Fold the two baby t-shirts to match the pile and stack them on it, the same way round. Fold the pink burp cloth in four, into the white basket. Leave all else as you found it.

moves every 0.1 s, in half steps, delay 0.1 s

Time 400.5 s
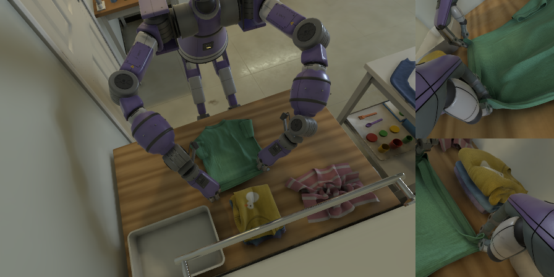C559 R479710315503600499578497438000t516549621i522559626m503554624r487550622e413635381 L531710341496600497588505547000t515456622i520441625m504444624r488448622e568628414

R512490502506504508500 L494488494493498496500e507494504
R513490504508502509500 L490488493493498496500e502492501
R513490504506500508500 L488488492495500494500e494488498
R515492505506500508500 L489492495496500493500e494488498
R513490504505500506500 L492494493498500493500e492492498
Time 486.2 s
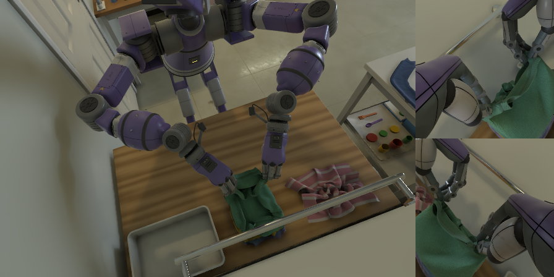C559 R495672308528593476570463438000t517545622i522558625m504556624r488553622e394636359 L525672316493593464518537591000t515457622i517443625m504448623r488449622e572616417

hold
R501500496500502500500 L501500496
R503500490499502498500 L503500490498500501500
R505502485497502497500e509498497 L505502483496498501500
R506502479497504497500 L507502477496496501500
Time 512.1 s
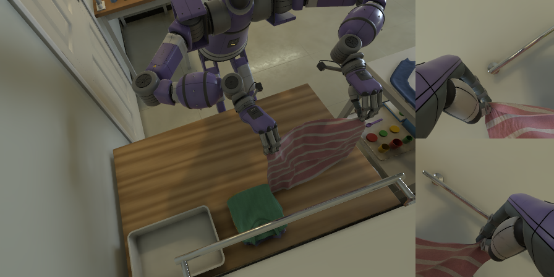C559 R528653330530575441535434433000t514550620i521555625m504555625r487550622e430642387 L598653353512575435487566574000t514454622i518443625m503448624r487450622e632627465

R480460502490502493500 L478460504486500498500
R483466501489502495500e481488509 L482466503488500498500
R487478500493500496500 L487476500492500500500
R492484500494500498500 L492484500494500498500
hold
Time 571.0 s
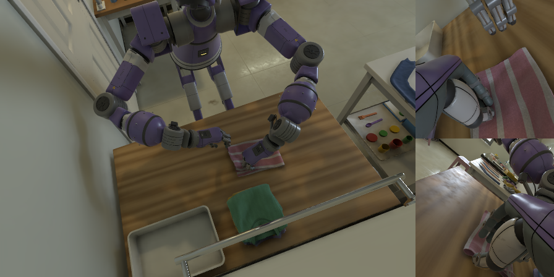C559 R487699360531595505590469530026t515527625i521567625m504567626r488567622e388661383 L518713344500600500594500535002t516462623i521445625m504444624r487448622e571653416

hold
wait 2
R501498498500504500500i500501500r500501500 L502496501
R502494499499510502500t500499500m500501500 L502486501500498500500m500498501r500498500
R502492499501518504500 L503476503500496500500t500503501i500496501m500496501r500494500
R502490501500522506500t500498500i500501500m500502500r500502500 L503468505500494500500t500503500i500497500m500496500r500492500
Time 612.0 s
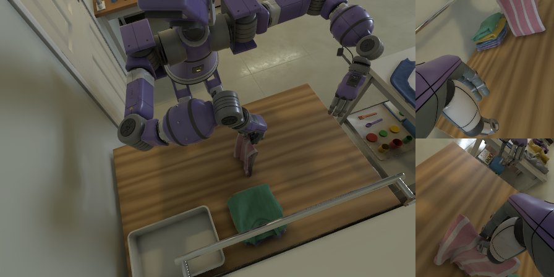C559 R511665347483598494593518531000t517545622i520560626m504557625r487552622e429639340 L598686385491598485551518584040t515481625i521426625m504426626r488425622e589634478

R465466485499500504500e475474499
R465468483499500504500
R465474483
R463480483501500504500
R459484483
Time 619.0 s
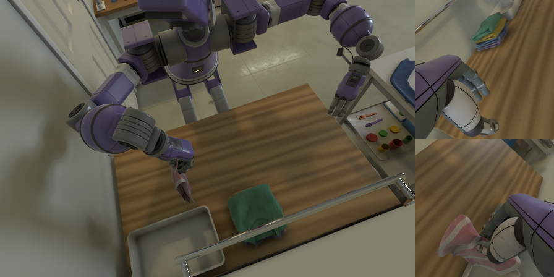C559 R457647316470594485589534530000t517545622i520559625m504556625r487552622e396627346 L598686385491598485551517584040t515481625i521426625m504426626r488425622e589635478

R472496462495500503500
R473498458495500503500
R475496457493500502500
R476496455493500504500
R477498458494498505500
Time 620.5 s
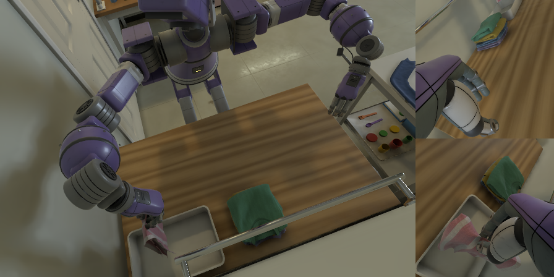C559 R439647278464589470586544526000t517545622i520559625m504556625r487552622e409621343 L598686385491598485551517584040t515481625i521426625m504426626r488425622e589635478

R480506463495498503500
R478508468497498503500
R475516472
R474524475499500504500
R475532480
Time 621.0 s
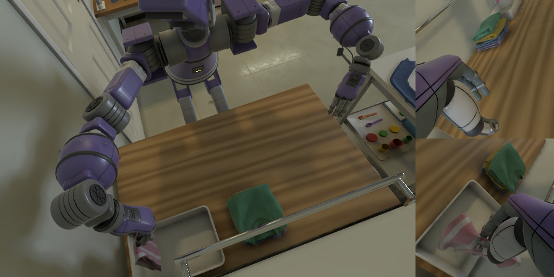C559 R433650269463587468585546526000t517545622i520559625m504556625r487552622e417619342 L598686385491598485551517584040t515481625i521426625m504426626r488425622e589635478

R478532483
R483526488
R487518494498500501500
R493510496
R496504499
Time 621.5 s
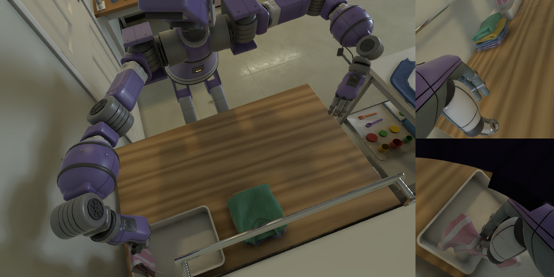C559 R429656267462586467584547526000t517545622i520559625m504556625r487552622e417621342 L598686385491598485551517584040t515481625i521426625m504426626r488425622e589635478

hold
hold
hold
hold
hold
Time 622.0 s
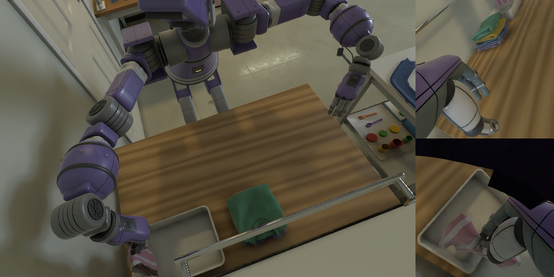C559 R429656267462586467584547526000t517545622i520559625m504556625r487552622e417621342 L598686385491598485551517584040t515481625i521426625m504426626r488425622e589635478

hold
hold
hold
hold
hold
hold
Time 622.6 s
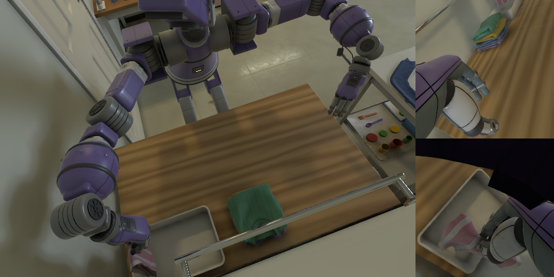C559 R429656267462586467584547526000t517545622i520559625m504556625r487552622e417621342 L598686385491598485551517584040t515481625i521426625m504426626r488425622e589635478

hold
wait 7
R500500500501502498500
R498502499501504498500
R495504496499508498500
R493506496497510497500
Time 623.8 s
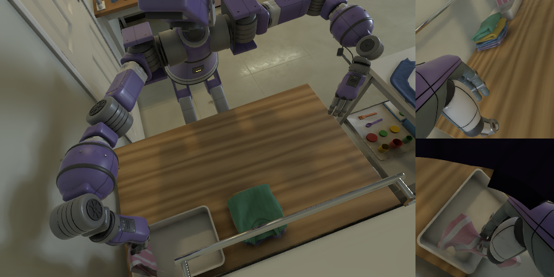C559 R429657267462587468585546524000t517545622i520559625m504556625r487552622e417621342 L598686385491598485551517584040t515481625i521426625m504426626r488425622e589635478

R490508497495512496500
R490510497495512494500
R490510497497512495500e474506505
R491510495497512495500
R491514495495514496500
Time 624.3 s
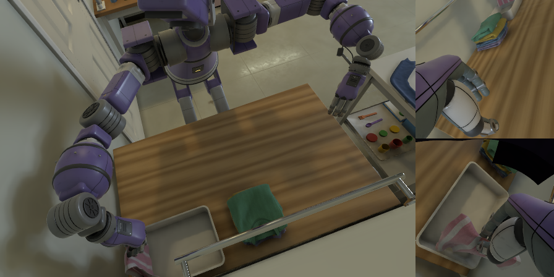C559 R426659265462587469589543512000t517545622i520559625m504557625r487552622e409624342 L598686385491598485551518584040t515481625i521426625m504426626r488425622e589634478

R491518495495514496500
R491512495497512497500
R492512498499510498500
R496510499499508498500
R497506497
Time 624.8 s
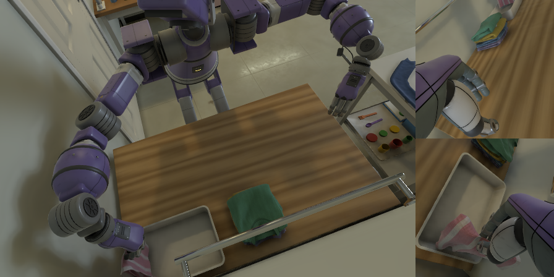C559 R424663265461587471591541502000t517545622i520559625m504557625r487552622e405627343 L598686385491598485551517584040t515481625i521426625m504426626r488425622e589634478

R498502499498502499500
R500502500
hold
hold
hold
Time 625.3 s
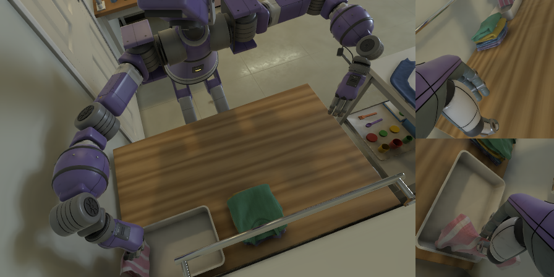C559 R424663264461587471591541500000t517545622i520559625m504557625r487552622e403628343 L598686385491598485551517584040t515481625i521426625m504426626r488425622e589634478

hold
hold
hold
hold
hold
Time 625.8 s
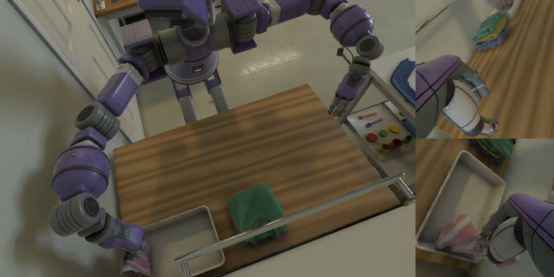C559 R424663264461587471591541500000t517545622i520559625m504557625r487552622e403628343 L598686385491598485551517584040t515481625i521426625m504426626r488425622e589634478

hold
hold
hold
hold
hold
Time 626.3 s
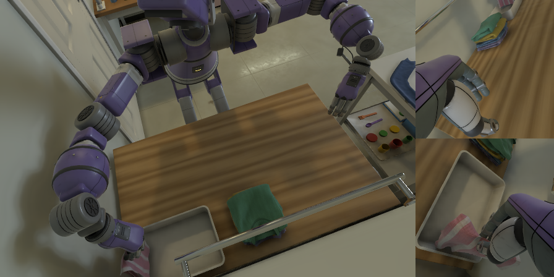C559 R424663264461587471591541500000t517545622i520559625m504557625r487552622e403628343 L598686385491598485551517584040t515481625i521426625m504426626r488425622e589634478

hold
hold
R500504500502502501500
R501508502
R503512503504502501500
R503516505506502502500
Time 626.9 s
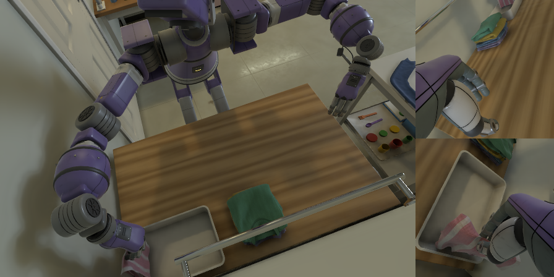C559 R424665265460588472591541500000t517545622i520559625m504557625r487552622e404628343 L598686385491598485551517584040t515481625i521426625m504426626r488425622e589634478

R509518505506502500500
R513520504
R517518505502498499500
R521516506505496497500
R522514504503496497500
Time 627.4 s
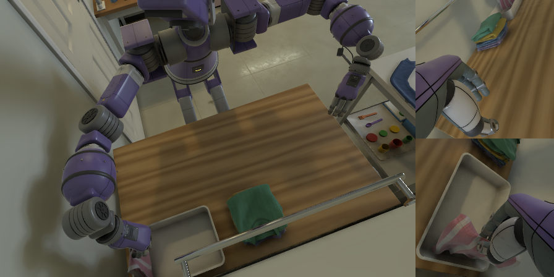C559 R428670266461589476591540502000t517545622i520559625m504557625r487552622e406631342 L598686385491598485551517584040t515481625i521426625m504426626r488425622e589634478

R522516504503496497500
R519516506503498497500
R519516506503498497500
R520516504503496497500
R522516504504496495500
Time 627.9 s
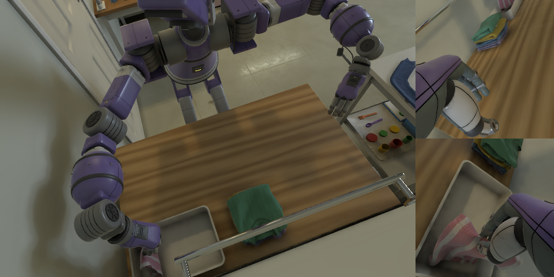C559 R433674268464591477592538505000t517545622i520559625m504557625r487552622e407633342 L598686385491598485551517584040t515481625i521426625m504426626r488425622e589634478

R522516504504496495500
R521516506502498494500
R520514504502498494500
R518514503504496495500
R520514504504496495500
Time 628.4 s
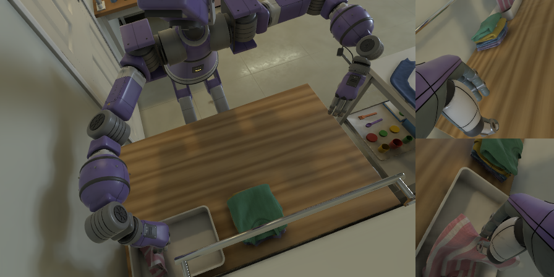C559 R438678269469593479594533509000t517545622i520559625m504557625r487552622e409635342 L598686385491598485551517584040t515481625i521426625m504426626r488425622e589634478

R517512505502498494500
R511508503
R506506502501498498500
R506502500501498498500
hold
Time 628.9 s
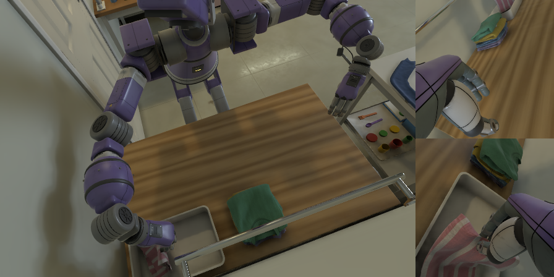C559 R442680270473594480595530512000t517545622i520559625m504557625r487552622e410637341 L598686385491598485551517584040t515481625i521426625m504426626r488425622e589634478

R500500500
hold
hold
hold
R504502501
R506506500501498498500
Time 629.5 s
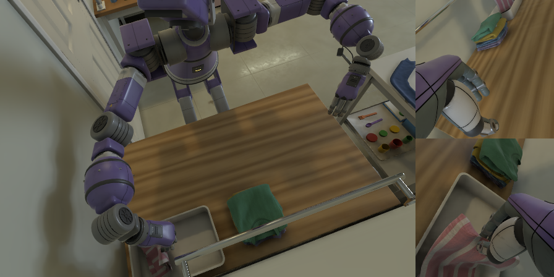C559 R442681270473594480595530512000t517545622i520559625m504557625r487552622e410637341 L598686385491598485551517584040t515481625i521426625m504426626r488425622e589634478

R510510501501496496500
R516512503500496494500
R518516503500494492500
R518518501500494492500
R520518502500494492500
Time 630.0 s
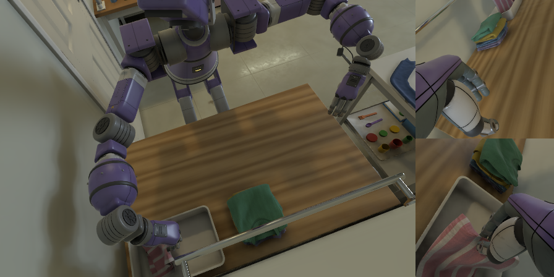C559 R446684271479595479596525516000t517545622i520559625m504557625r487552622e411639341 L598686385491598485551517584040t515481625i521426625m504426626r488425622e589634478

R522520503500494492500
R522520504501494490500
R522520503499494489500
R520520504499494489500
R520520504501494490500
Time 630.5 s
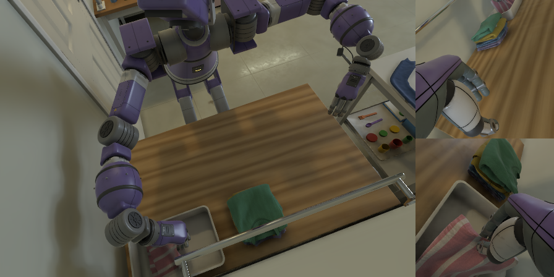C559 R452689271488597479596517521000t517545622i520559625m504557625r487552622e412643341 L598686385491598485551517584040t515481625i521426625m504426626r488425622e589634478

R518520503501494490500
R518520503501494490500
R518520503501496490500
R520522504501496490500
R520522504501496490500
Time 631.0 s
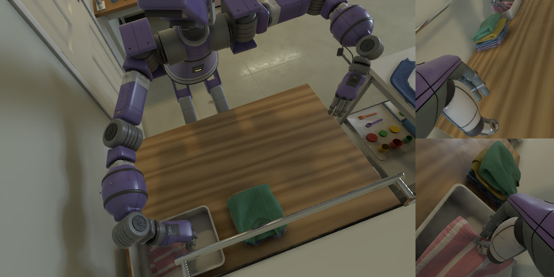C559 R457695272498598479596507526000t517545621i520559625m504557625r487552622e414646342 L598686385491598485551517584040t515481625i521426625m504426626r488425622e589634478

R518522503502496488500
R516522503502496488500
R517524505503496489500
R517522505503496490500
R517524505503498490500
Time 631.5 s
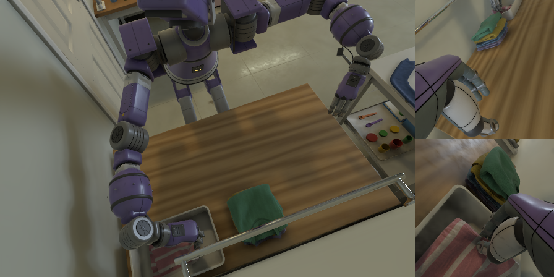C559 R463701274510598482595496530000t517545621i520559626m504557625r487552622e419650342 L598686385491598485551517584040t515481625i521426625m504426626r488425622e589634478

R515524505503498489500
R513524504503498489500
R513520504503498490500
R511518503502500492500
R510514503502500494500
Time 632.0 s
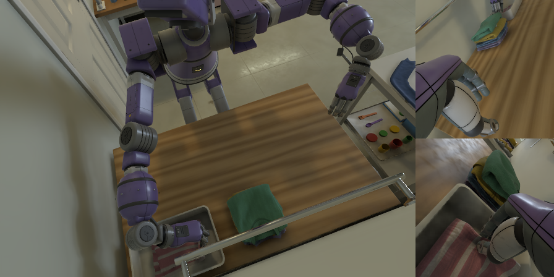C559 R467706275518597485594487531000t517545621i520559626m504557625r487552622e425651342 L598686385491598485551517584040t515481625i521426625m504426626r488425622e589634478

R505510504501500496500
hold
R500502500
hold
hold
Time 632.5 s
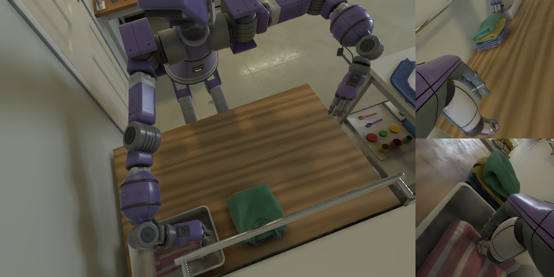C559 R468708276521597485594485531000t517545621i520559626m504557625r487552622e429651342 L598686385491598485551517584040t515481625i521426625m504426626r488425622e589634478

R500500500
hold
Rt502519491i500481493m500491496r500501500e509496498
R500500500498498499500t500507498i501489497m500496498r500504500e521486498
Rt498491502i501500499m500503499r500507499e515490498
R500500500t498488503i500502500m500505500r500507499
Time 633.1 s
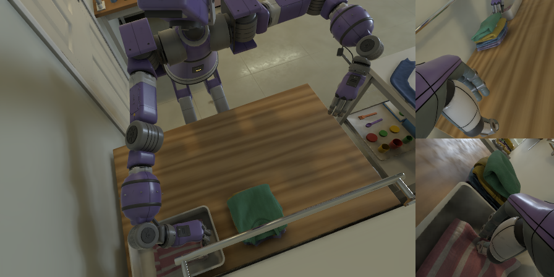C559 R468708275521597485594485532000t517543622i521559626m504558625r487555622e431649342 L598686385491598485551517584040t515481625i521426625m504426626r488425622e589634478

Rt497487503i500503500m500505500r500507500e485510500
R498500499t499491501i500503500m500503500
Rt500498500
Rm500499500
Rt500498500i500503500m500502500r500503500
Rt500498500
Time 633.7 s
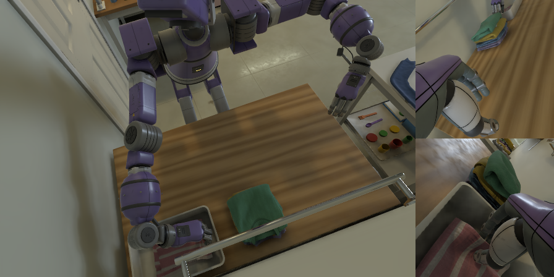C559 R468708275521597485594485532015t515531624i521562625m504562625r487562622e430650342 L598686385491598485551517584040t515481625i521426625m504426626r488425622e589634478

hold
hold
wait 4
Rt500497500i500503500m500503500r500503500
R498500499
R498500501m500503500
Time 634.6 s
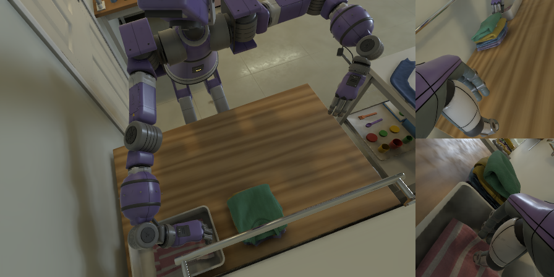C559 R468708275521597485594485532022t515528624i521566625m504565625r487566622e430650342 L598686385491598485551517584040t515481625i521426625m504426626r488425622e589634478

Rt500498500i500502500m500502500r500502500
hold
hold
Re496508499
hold
hold
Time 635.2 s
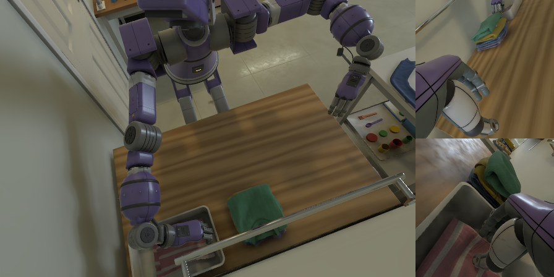C559 R468708276521597485594485532027t515526624i521568625m504568625r487569622e429650342 L598686385491598485551517584040t515481625i521426625m504426626r488425622e589634478

R500500500500500500500
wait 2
R498494499e489510501
R498488499t500499500m500501500r500501500e480516502
R498482499
R499480502499500502500t500498500i500501500m500501500r500501500
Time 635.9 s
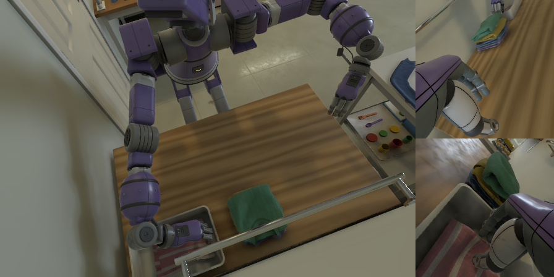C559 R467707275521597485594484532028t515526624i521568625m504568625r487569622e426653342 L598686385491598485551517584040t515481625i521426625m504426626r488425622e589634478

R499474502m500501500
R498470501499502502500i500502500m500501500r500501500
R497468503501502502500i500501500
R496468505501502504500t501499500i500501500m500501500r500501500
R496466505501504504500
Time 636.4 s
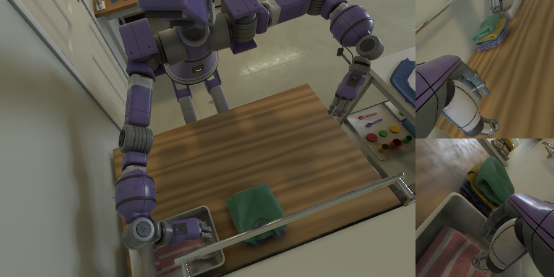C559 R467699276519597485594487531031t514524624i521570625m504570625r487570622e420655343 L598686385491598485551517584040t515481625i521426625m504426626r488425622e589634478

R496470505i500501500m500501500r500501500
R498474506501504502500t500499500
R496476505501504502500
R496482505501504502500
R499488504
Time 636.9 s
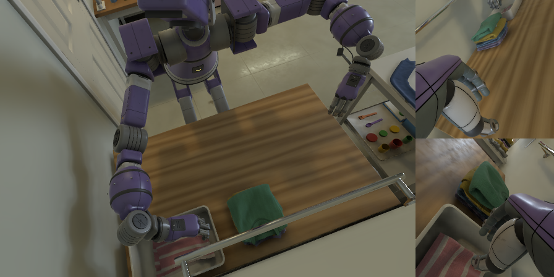C559 R466692277515598484596490527033t515523624i521571625m504571625r487571622e416656344 L598686385491598485551517584040t515481625i521426625m504426626r488425622e589634478

hold
hold
R500498500m500501500
R501490504499500502500t500499500i500501500m500502500r500501500 Lt500501500i500499500m500499500r500499500
R502478509501500504500t500497500i500503500m500503500r500503500 Lt500502500i500498500m500498500r500498500
